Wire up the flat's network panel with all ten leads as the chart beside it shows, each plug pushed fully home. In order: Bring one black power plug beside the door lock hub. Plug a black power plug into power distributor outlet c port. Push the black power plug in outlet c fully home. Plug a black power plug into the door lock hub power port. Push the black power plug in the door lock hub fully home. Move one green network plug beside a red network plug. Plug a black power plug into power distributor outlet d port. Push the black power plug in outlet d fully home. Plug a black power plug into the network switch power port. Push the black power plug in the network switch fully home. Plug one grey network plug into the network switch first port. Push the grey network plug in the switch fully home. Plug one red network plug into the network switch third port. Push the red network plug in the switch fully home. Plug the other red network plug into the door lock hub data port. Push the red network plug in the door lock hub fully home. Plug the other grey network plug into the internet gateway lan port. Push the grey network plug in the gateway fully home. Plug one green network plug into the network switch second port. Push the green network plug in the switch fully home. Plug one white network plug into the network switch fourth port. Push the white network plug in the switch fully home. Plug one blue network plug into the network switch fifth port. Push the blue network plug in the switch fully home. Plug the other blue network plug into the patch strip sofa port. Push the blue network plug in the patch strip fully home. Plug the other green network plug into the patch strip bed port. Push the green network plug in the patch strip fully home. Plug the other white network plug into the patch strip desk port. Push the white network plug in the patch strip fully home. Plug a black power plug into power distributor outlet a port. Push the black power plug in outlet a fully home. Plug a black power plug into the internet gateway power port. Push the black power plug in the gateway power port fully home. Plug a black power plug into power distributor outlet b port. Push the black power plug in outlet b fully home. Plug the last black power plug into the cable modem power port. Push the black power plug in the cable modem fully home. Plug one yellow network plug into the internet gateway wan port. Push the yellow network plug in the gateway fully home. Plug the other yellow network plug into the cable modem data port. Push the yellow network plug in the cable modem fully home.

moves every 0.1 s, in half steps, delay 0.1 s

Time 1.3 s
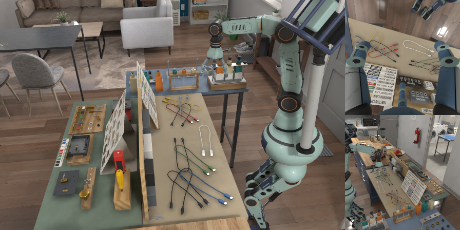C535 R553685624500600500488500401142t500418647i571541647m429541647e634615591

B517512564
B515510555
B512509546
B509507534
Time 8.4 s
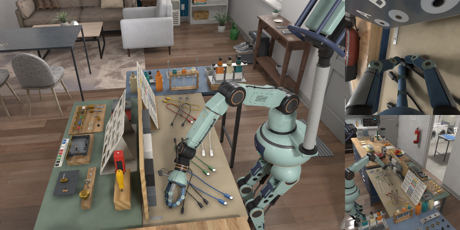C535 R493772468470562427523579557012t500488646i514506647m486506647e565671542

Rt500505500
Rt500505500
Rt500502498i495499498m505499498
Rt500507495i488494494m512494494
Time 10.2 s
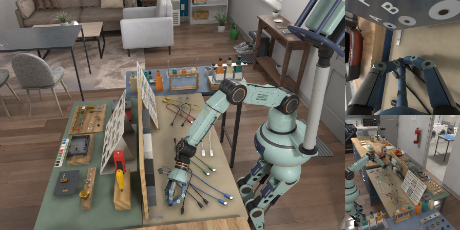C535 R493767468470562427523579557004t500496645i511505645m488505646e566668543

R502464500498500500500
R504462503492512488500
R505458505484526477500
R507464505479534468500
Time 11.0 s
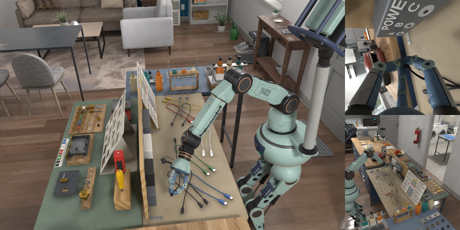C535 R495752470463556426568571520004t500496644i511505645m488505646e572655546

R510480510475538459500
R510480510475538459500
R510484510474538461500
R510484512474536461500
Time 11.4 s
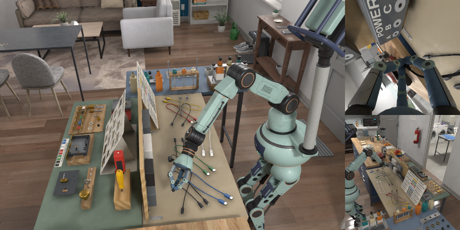C535 R497748472459553426586550489004t500496644i511505645m488505646e574652547

R512486512475536459500
R512486512474538461500
R512488512472538461500i482495490m520493488
R512488512472536461500
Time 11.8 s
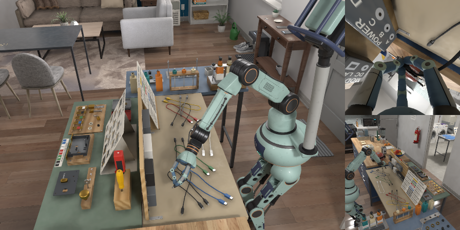C535 R500745475453552428588518456004t500496644i511505645m488505646e578647548

R512490514472536461500t500509494i484492490m517492490
R512490514472538461500
R512494514472538461500
R512494514470536462500
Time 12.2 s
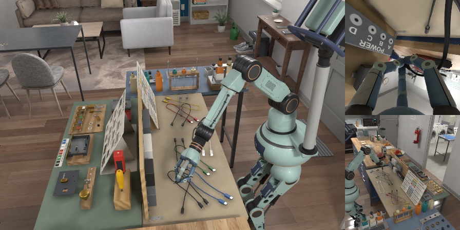C535 R503743479448551432568476430004t500497644i512504645m488506646e581643549

R510492514470536464500
R509494516470538462500
R509494516470538462500
R507496515470538464500
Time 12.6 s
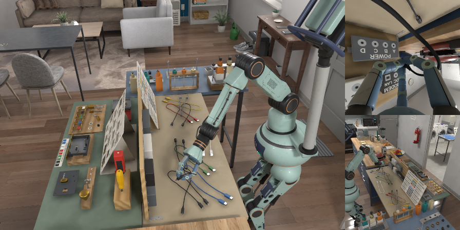C535 R505741482443551435535443425004t500497644i512504645m488506646e584640550

R507496515470538464500
R507494515467538466500
R507496517467538468500
R505498517467540466500
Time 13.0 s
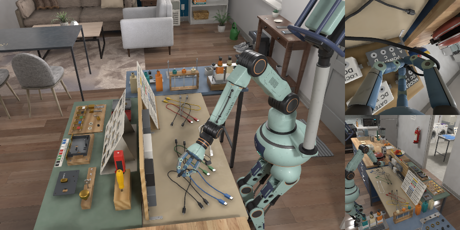C535 R506740485439551439501424435004t500497644i512504645m488506646e586638551

R506496515469536468500
R503496509481522482500
R501500504495508495500
hold
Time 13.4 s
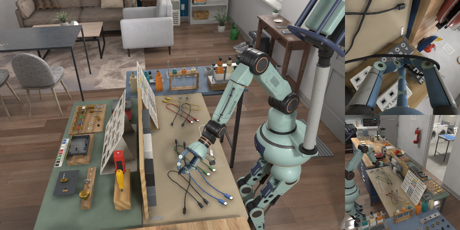C535 R507740488435551444474416453003t500497644i512504645m488506646e588636551

R500500500500500500500
hold
hold
R501500508486516487500
R502498514470534475500
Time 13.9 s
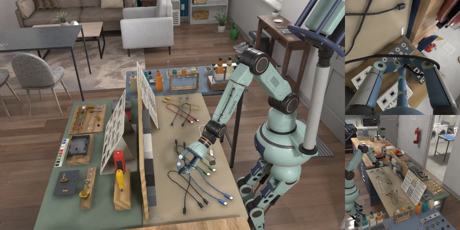C535 R507740488435551444474416453003t500497644i512504645m488506646e588636551

R503498517463540469500
R503498519463540469500
R501500518464540472500
R499500518464540474500
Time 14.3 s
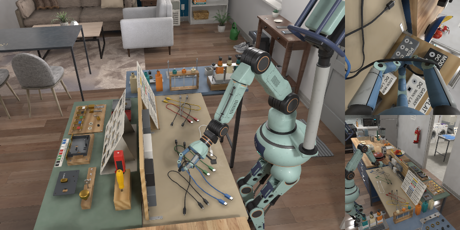C535 R507740492431552449447416486003t500497644i512504645m488506646e590635551

R499500518462540473500
R499500518462540473500
R497502518464542476500
R497504516463542477500
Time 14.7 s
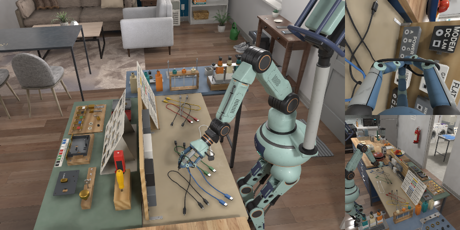C535 R507740497428553456433431527003t500497644i512504645m488506646e591634552

R497504516461542477500
R495502517461540477500
R493504519461542479500
R493504517461542481500
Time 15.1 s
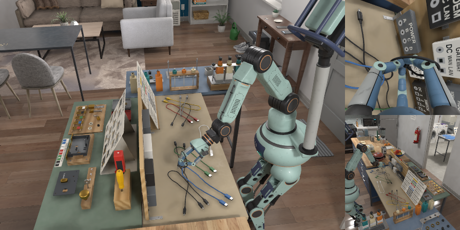C535 R506741500424554464438456565003t500497644i512504645m488506646e591633551

R493506515461542481500
R493506517460542483500
R491508517458542483500
R491508515460542483500
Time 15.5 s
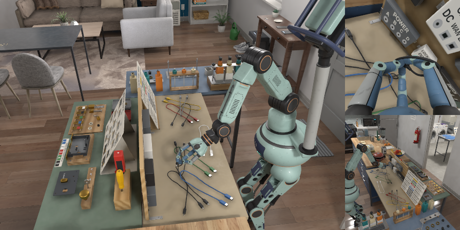C535 R504742505422556473463493593003t500497644i512504645m488506646e591634550

R489508514460542485500
R489508514460542487500
R489508516460544487500
R487510514459544489500
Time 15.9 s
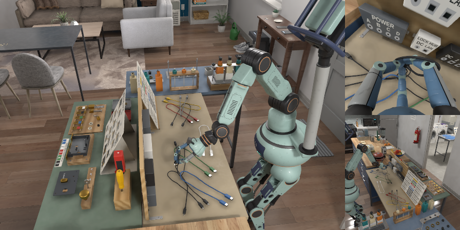C535 R502744508421557480491522597003t500497644i512504645m488506646e590635549

R486512512459544489500
R486512512459544489500
R486510512459544491500
R484510511459544493500
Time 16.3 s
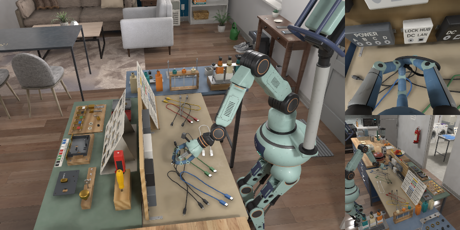C535 R498746512420560490530554579003t500497644i512504645m488506646e588638548

R482514511458542495500
R480514511458544495500
R478514508458544495500
R479516506460544495500
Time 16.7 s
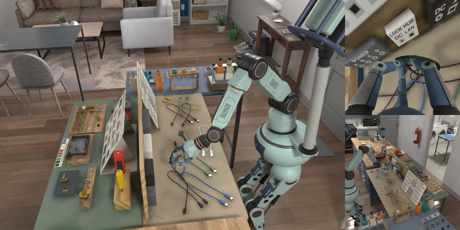C535 R495749514421561496552570549003t500497644i512504645m488506646e586640547

R472518507460544497500
R468522507462540499500
R466522506478526500500
R469520505494512501500
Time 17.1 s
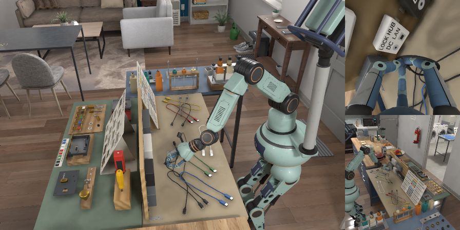C535 R489753516422562503562578507003t500497644i512504645m488506646e581645545

R475514502500502502500
R484510501500500502500
R492506501
hold
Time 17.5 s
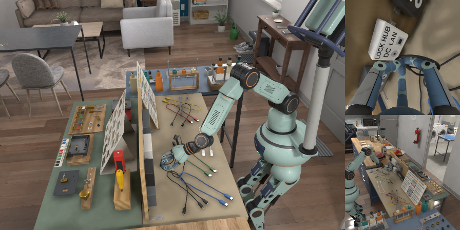C535 R483757517422562505562578501003t500497644i512504645m488506646e578650544

hold
hold
hold
hold
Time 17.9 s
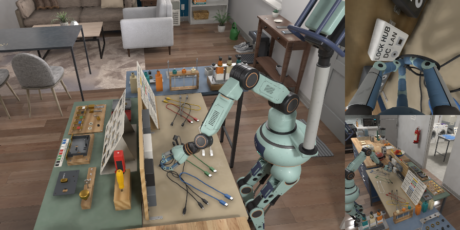C535 R483757517422562505562579501003t500497644i512504645m488506646e577650543

hold
hold
hold
hold
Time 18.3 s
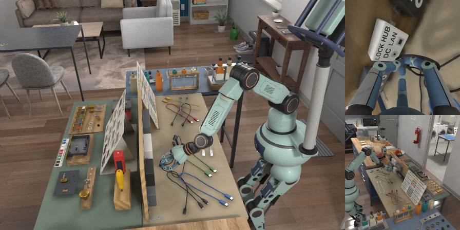C535 R483757517422562505562579501003t500497644i512504645m488506646e577650543

R510494500
R522486500499498496500
R538476502487490483500
R554470505473484469500
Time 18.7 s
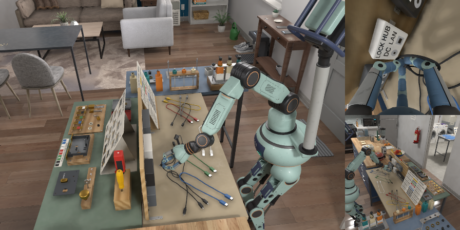C535 R485755516422563504563578501003t500497644i512504645m488506646e579648544

R568460508464480461500
R580456508461478455500
R576460507457476452500
R560466506455474454500
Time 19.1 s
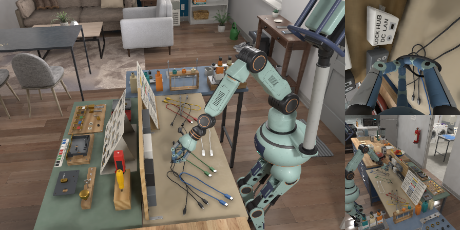C535 R500748517443579477581558494003t500497643i512504645m488506646e588634557

R532480503467464466500
R510494504487450482500
R500500502504442501500
R498500502516440515500
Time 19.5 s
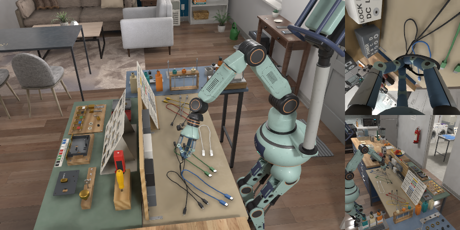C535 R509743517476582448592536514003t500497643i512504645m488506646e586633566

R500498500523440522500
R500498498526440527500
R498500498526442529500
R500500498528442527500
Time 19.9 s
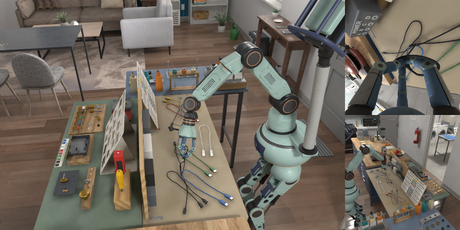C535 R509743517484586452573544553003t500497643i512504645m488506646e585634565

R500500498528442527500
R500498498528442527500
R500498498528442523500
R500500498528440523500
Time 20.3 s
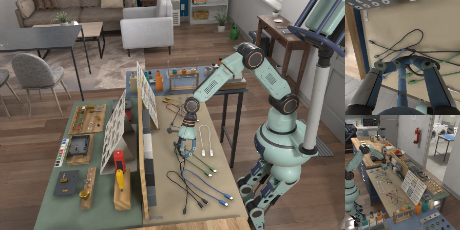C535 R509743517484592463531540586003t500497643i512504645m488506646e586634562

R500500498527440523500
R500498498529440521500
R500500498529440519500
R500500498529442519500
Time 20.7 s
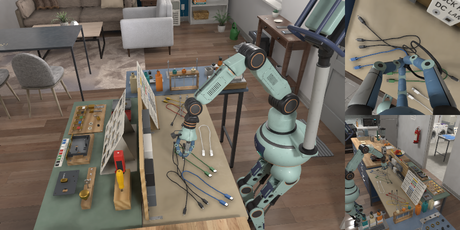C535 R509743517482595476482521596003t500497643i512504645m488506646e587634559

R500500498531440518500
R500500498532440516500
R500500498530440515500
R502500498530440515500
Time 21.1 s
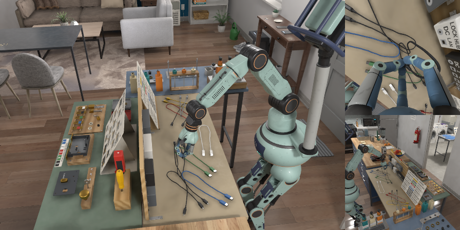C535 R509743517477597489439495579003t500497643i512504645m488506646e588634556

R502500498532440514500
R500500498532440512500
R501500496533442510500
R502500498535440510500
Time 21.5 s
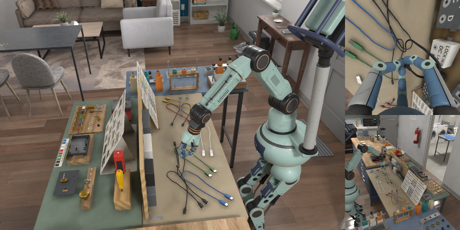C535 R509743517470595499412473540003t500497643i512504645m488506646e590634553

R502500498535442510500
R502500500535442508500
R502502498537442508500
R500502498537442506500
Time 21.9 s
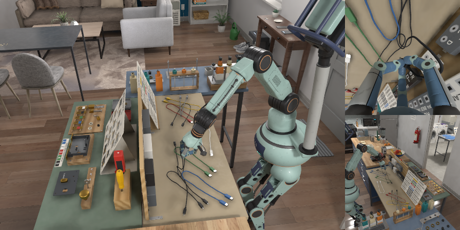C535 R509743517460591510409462482003t500497643i512504645m488506646e592634550

R500502498538442504500
R502500500538444504500
R502500500538442504500
R502500498538444504500
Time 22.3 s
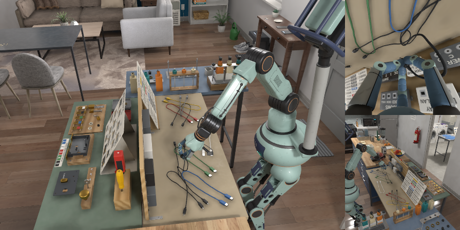C535 R509743517451586516430472434003t500497643i512504645m488506646e593634548

R500500500540444505500
R502502500540444505500
R502502500540444503500
R500500500540444503500
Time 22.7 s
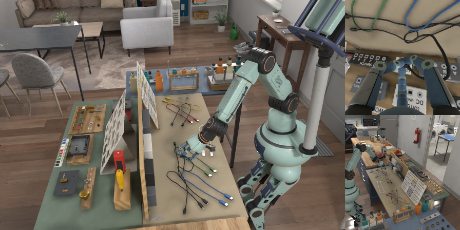C535 R509743517442580517462492408003t500497643i512504645m488506646e594633547

R498502500540444503500
R496504501538444502500
R487508502538444502500
R480510501538442502500
